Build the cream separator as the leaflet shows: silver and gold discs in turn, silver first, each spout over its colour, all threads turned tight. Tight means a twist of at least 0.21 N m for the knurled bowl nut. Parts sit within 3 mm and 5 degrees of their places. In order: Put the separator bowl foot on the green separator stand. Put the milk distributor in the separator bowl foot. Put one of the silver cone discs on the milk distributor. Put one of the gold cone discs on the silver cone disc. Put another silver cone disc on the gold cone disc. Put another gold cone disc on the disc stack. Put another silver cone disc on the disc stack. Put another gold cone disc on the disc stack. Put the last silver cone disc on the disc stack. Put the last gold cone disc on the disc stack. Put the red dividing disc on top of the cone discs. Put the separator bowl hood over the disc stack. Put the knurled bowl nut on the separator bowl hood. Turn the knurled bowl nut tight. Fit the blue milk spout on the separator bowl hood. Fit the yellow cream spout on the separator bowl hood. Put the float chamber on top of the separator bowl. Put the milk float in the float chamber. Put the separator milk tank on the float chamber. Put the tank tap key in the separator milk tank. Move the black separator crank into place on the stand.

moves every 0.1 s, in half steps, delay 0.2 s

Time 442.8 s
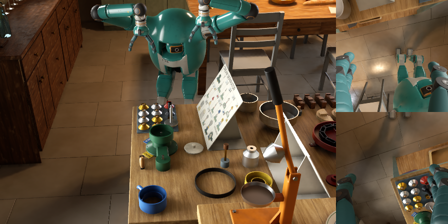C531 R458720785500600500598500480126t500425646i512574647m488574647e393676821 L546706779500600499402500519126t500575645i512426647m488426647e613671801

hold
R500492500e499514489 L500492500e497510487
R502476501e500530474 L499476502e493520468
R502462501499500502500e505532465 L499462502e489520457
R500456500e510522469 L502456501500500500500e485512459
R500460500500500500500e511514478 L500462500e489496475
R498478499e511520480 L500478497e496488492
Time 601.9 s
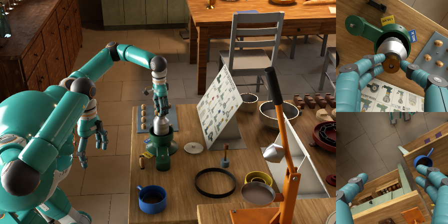C531 R436696501501600501536499593086t500447645i512551647m488551647e402669441 L486738639501600499455502589025t500522645i512481647m488479647e431685690

L502500501500596500500t500490497i500509497m500507498
L502502501500612500500t500479491i500516493m500515494
L502502501498614499500t500470485i500523489m500521490e503496497
L503500500498616499500t500472486i500522490
L503498500498614499500t500472486i500523490m500522491
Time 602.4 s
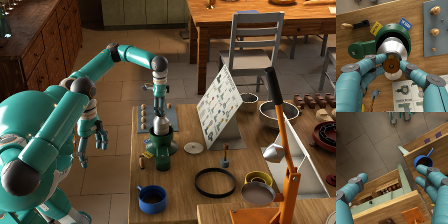C531 R436696501501600501536499593086t500447645i512551647m488551647e402669441 L486738639500600499518501598021t500520645i512483647m488482647e432686690

L503500500501614498500
L501500498500616497500
L501498498498614499500
L501500498500614500500
L503500497501616498500
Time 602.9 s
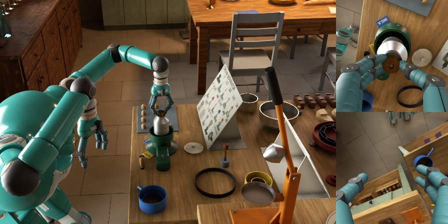C531 R436696501501600501536499593086t500447645i512551647m488551647e402669441 L487738639499600499597501523019t500519645i512483646m488483646e433686689

L500498497498616499500
L500500497498614499500e501498498
L500500497498614499500
L500498497498616499500
L498500496498616499500
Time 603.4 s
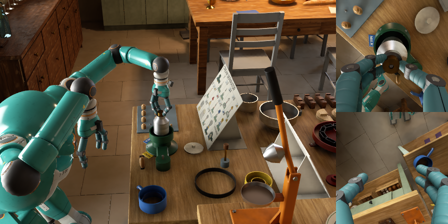C531 R436696501501600501536499593086t500447645i512551647m488551647e402669441 L487738638499600501568502427019t500519645i512483646m488483646e434687689

L497500497498616499500
L497500497498614499500e497496500
L498500499498616499500
L497500500498616499500
L497500500498614499500
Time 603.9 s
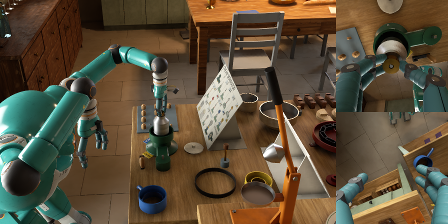C531 R436696501501600501536499593086t500447645i512551647m488551647e402669441 L487738638500600502470502405019t500519645i512483646m488483646e434688689

L497500500498614499500
L497500500500614500500
L497500500500614500500e496496502
L499500502500616500500
L499498502500612500500
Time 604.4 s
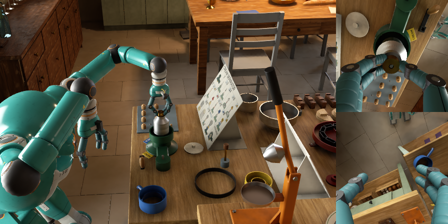C531 R436696501501600501536499593086t500447645i512551647m488551647e402669441 L486738638502600501402502479019t500519645i512483646m488483646e433688690

L499500502499592502500
L499500502499568502500
L499500502500538500500
hold
hold
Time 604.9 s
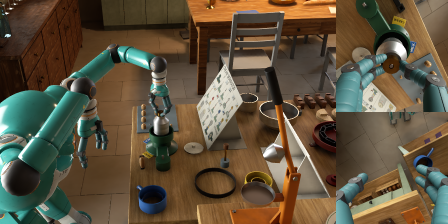C531 R436696501501600501536499593086t500447645i512551647m488551647e402669441 L486738639501600499418502557019t500519645i512483646m488483646e432688690

hold
L500498500500498500500t500485494i500512496m500512496
L500498500500494500500t500501500i500501500m500501500
L500500500500486500500t500501500i500499500m500499500
L498500499500472500500t500502500i500497500m500497500
L498500499500438503500t500503500i500496500m500496500
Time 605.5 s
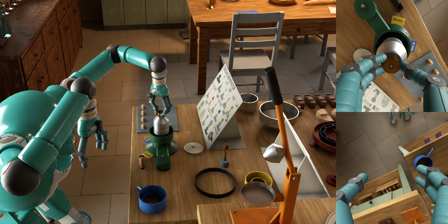C531 R436696501501600501536499593086t500447645i512551647m488551647e402669441 L486738639502600499418502558021t500520645i512483647m488482647e432688690

L500500500500404503500
L501500498502388501500e503494497
L501500498500384500500t500499500
L501500498500384500500t500499500i500498500m500499500
L501500498502386501500t500501500
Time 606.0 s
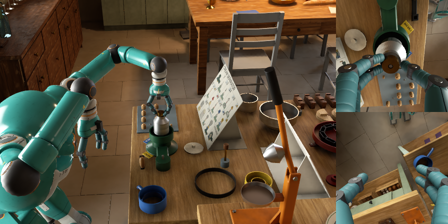C531 R436696501501600501536499593086t500447645i512551647m488551647e402669441 L486738638501600500400501508029t500524645i512479647m488477647e432687690

L501500498502386501500
L503500500500384500500
L503500500500384500500
L503500500502384501500
L503500500502384501500
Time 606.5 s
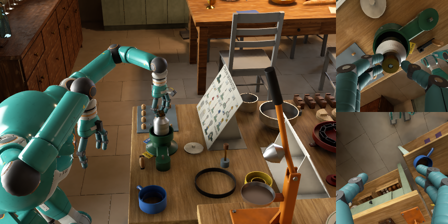C531 R436696501501600501536499593086t500447645i512551647m488551647e402669441 L486738638501600501454502411031t500525645i512477647m488477647e433688689

L502500501502386501500e501496498
L502500501500386500500
L502500501500384500500
L500500503500384503500
L500500503500386503500
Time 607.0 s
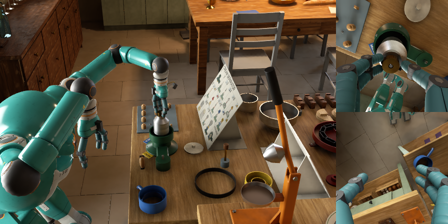C531 R436696501501600501536499593086t500447645i512551647m488551647e402669441 L487738638500600501554501416031t500525645i512477647m488477647e434687689

L499500502502386501500
L499500502502386501500
L499500502500384500500e494490501
L499500502500384500500
L499498502500384500500
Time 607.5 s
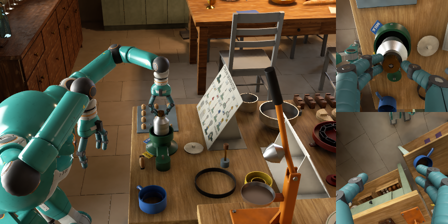C531 R436696501501600501536499593086t500447645i512551647m488551647e402669441 L487738639498600500600502506031t500525645i512477647m488477647e434687689

L499500502502384501500
L497500500502386501500
L497500500502384501500
L497500500500384500500
L498500499500388500500
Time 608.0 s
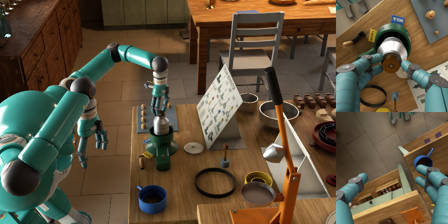C531 R436696501501600501536499593086t500447645i512551647m488551647e402669441 L486738639500600499544501590031t500525645i512477647m488477647e432686690

L500500500499408502500
L500500500499432502500
L500500500500462500500
hold
hold
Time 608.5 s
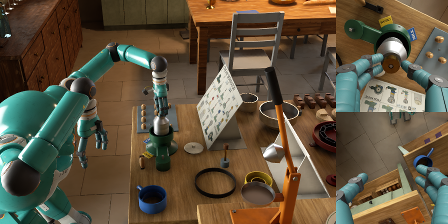C531 R436696501501600501536499593086t500447645i512551647m488551647e402669441 L486738639501600498462502592031t500525645i512477647m488477647e431686690

hold
L500500500500502500500t500496501i500506500m500506500
L500500500500506500500
L500500500500516500500t500495500e498492499
L500500500500532500500t500494500i500506500m500501500
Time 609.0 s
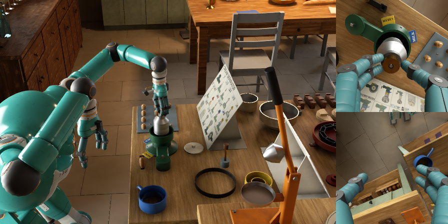C531 R436696501501600501536499593086t500447645i512551647m488551647e402669441 L486738639501600499453502588028t500523646i512479647m488479647e431685690

L500500500500566500500t500494498i500504498m500505498
L502502501500598500500t500483493i500513495m500514495
L502502501500612500500t500474487i500520491m500521491
L502500501498614499500t500479490i500517493m500517493
L503498500498616499500t500480491m500517494
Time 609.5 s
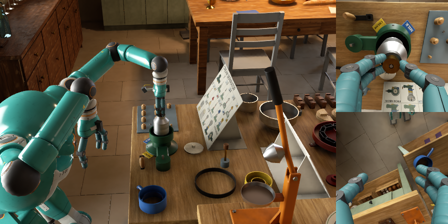C531 R436696501501600501536499593086t500447645i512551647m488551647e402669441 L486738639500600499507501600020t500519645i512482647m488482647e432685690

L501498498498616499500
L501498498500616497500
L501500498500616497500
L501500498501616498500e505500497
L501498498500614500500
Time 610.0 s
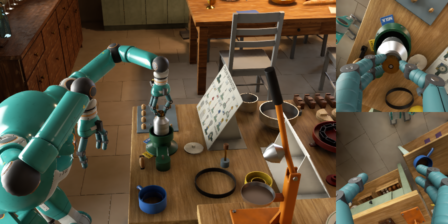C531 R436696501501600501536499593086t500447645i512551647m488551647e402669441 L487738639499600499591501542020t500519645i512482646m488482647e433687689

L500498497500614500500
L500500497498616499500
L500500497498616499500
L500500497498612499500
L500498497498592499500e498492499
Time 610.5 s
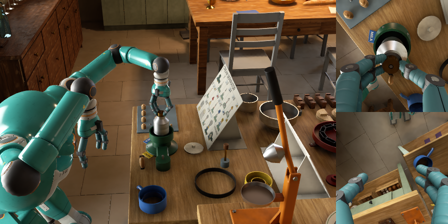C531 R436696501501600501536499593086t500447645i512551647m488551647e402669441 L487738639499600501581502442020t500519645i512482646m488482647e434687689

L498498499498570499500t500479491i500517493m500518493
L498498499500546500500t500477489i500520492m500520492
L498500499500528500500t500481492i500516494m500517494
L498500499498520499500t500478490i500518493m500519493
L498498499498520499500t500475488i500521491m500521491
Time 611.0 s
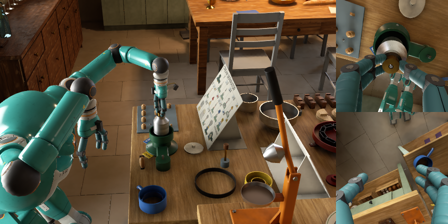C531 R436696501501600501536499593086t500447645i512551647m488551647e402669441 L487738638499600502528502404019t500519645i512483646m488482646e434687689

L500498500500520500500t500473486i500523490m500523490
L500500500500518500500
L498498499500518500500
L498498499500520500500
L498498499498520499500
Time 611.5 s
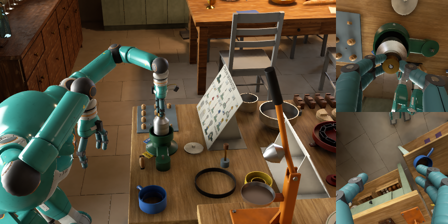C531 R436696501501600501536499593086t500447645i512551647m488551647e402669441 L487738638500600502511502401019t500519645i512483646m488482646e434687689

L498498499498518499500
L498498499500514500500
L500498500500510500500
L500498500500508500500
L498498499500508500500
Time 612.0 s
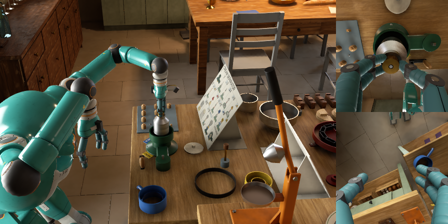C531 R436696501501600501536499593086t500447645i512551647m488551647e402669441 L487738638500600502496502400019t500519645i512483646m488482646e434687689

L498498499500508500500
L498498499500508500500
L498498499500508500500
L498498499498506499500
L500498500497506500500
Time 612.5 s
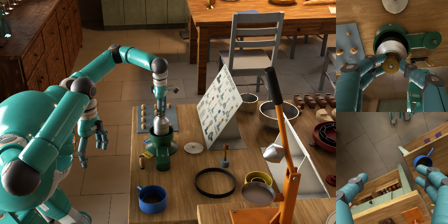C531 R436696501501600501536499593086t500447645i512551647m488551647e402669441 L487738638500600502490502401019t500519645i512483646m488482646e434687689

L500498500499508502500
L498498499500508500500
L498498499500508500500
L498498499500508500500
L498498499500508500500
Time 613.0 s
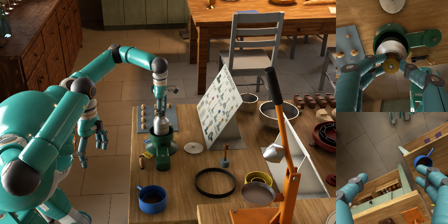C531 R436696501501600501536499593086t500447645i512551647m488551647e402669441 L487738638500600502485502401019t500519645i512483646m488482646e434687689

L498498499500508500500
L500500500500498500500
hold
hold
hold
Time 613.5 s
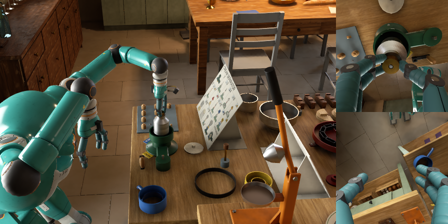C531 R436696501501600501536499593086t500447645i512551647m488551647e402669441 L487738638500600502484502401019t500519645i512483646m488482646e434687689

hold
L500500500500492500500
L500500500500484500500
L500500500500482500500
L500500500500482500500t500475488i500521491m500522491
Lt500481492i500516494m500517493
L500498500499496502500
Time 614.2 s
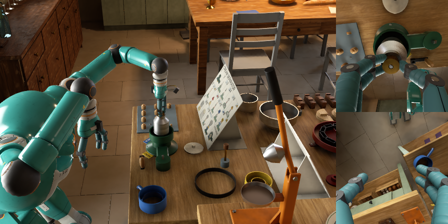C531 R436696501501600501536499593086t500447645i512551647m488551647e402669441 L487738638500600502493502400019t500519645i512483646m488482646e434687689

hold
hold
Lt500485494i500512495m500513495
L498498499t500495499i500504499m500504499
L498496499t500501500i500499500m500499500
L500494500t500502500i500498500m500498500
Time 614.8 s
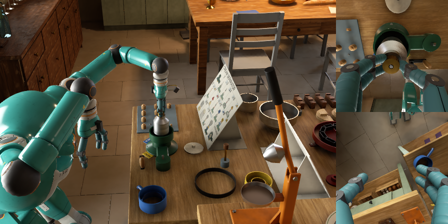C531 R436696501501600501536499593086t500447645i512551647m488551647e402669441 L487738638499600502498502400020t500519645i512483646m488482646e434688689

L500482500t500503500i500497500m500497500
L500470497t500503500i500496500m500496500
L500462487500496500500t500512500i500488500m500488500
L499462470500492500500t500519500i500480500m500481500
L497470441500482500500t500525500i500475500m500475500
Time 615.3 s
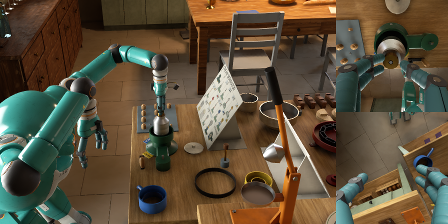C531 R436696501501600501536499593086t500447645i512551647m488551647e402669441 L487734638500600502499502400028t500524646i512478647m488478647e434687688

L494482412500470500500t500527500i500472500m500473500
L493500393502456501500t500529500i500473500m500473500
L492516384502446501500t500523500i500478500m500476500e572514435
L490530383500440500500i500484499m500483499
L489538387500436500500t500509499i500490499
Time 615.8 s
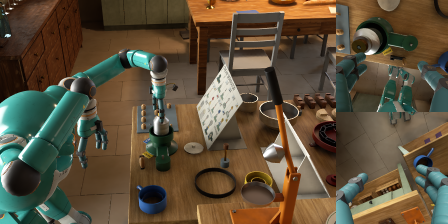C531 R436696501501600501536499593086t500447645i512551647m488551647e403669441 L485729617499600502525502403102t500561647i512442647m488442648e447690679

L489546390500432500500t500505499m500496499
L491548394500430500500
L491550394500430500500t500500499
L491552394500432497500t500499500
L491554394500432497500
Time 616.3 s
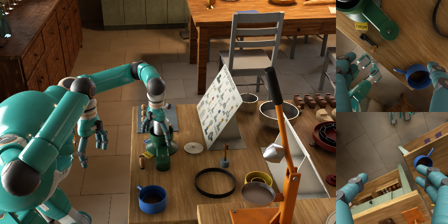C531 R436696501501600501536499593086t500447645i512551647m488551647e403669441 L483739590499600501572502430126t500573646i512429647m488429647e463695659

L490556393498434499500
L488558395500440500500
L490558396500448500500
L492556403498458499500
L492552416498470499500
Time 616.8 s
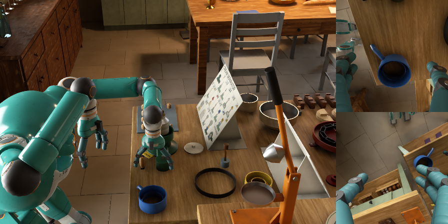C531 R436696501501600501536499593086t500447645i512551647m488551647e403669441 L481755558499600501599501488126t500573645i512429647m488428646e471703634

L493542437500484500500
L496532458
L498526477
L501520493
L500510500
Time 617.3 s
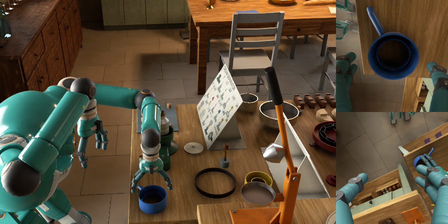C531 R436696501501600501536499593086t500447645i512551647m488551647e403669441 L479767541499600501600501506126t500573645i512429647m488428646e471710614

hold
hold
hold
L502518501t500491500i500509500m500509500
L502532501t500488500i500512500m500512500
L502536501501498498500t500489500i500512500m500512500
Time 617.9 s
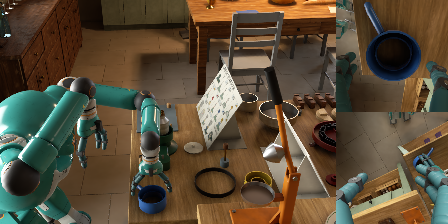C531 R436696501501600501536499593086t500447645i512551647m488551647e402669441 L479769540499600500600501506126t500572646i512429647m488429646e471712614

L501530498t500492500i500511500m500511500
L501518498t500500502i500501501m500501501
Lt500492503i500507502m500506502
Lt500482504i500513503m500512503
Lt500482502i500514502m500514502
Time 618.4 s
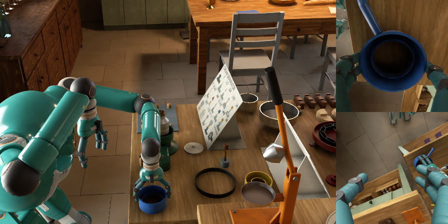C531 R435696501501600501536499593086t500447645i512551647m488551647e402669441 L480776540500600501600500507106t500563646i512440647m488440647e471715613

Lt500479501i500518501m500517501
Lt500480500
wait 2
L500490500
L500476503
L501460511498500499500
L502448523
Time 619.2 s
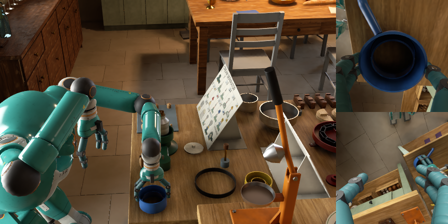C531 R436696501501600501536499593086t500447645i512551647m488551647e403670441 L480776540499600501600501507103t500562646i512442647m488442647e471715613

L505430541500496500500
L508414559500494500500
L510408573500494500500e502444567
L509408580502494501500
L510412586502492501500
